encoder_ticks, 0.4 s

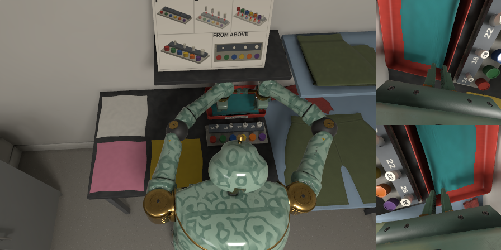R joints 110 39 -94 83 120 -101 -14, 633 -236 73, 9 0 -100, 100 -1 9, 13. L joints 100 -8 -73 49 108 -117 3, 636 -46 73, 8 0 -100, -100 0 -8, 13. Torso joints 172. Base. Camera -40 157 1197, 46 -3 -89, -6 -100 0
3299,2489,975,2989,3417,895,1889,13,3181,1957,1215,2602,3277,717,2081,13,172,0,0,2048

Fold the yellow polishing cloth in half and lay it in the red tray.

3304,2491,975,2993,3424,889,1893,13,3185,1960,1216,2608,3286,708,2090,13,172,0,0,2048
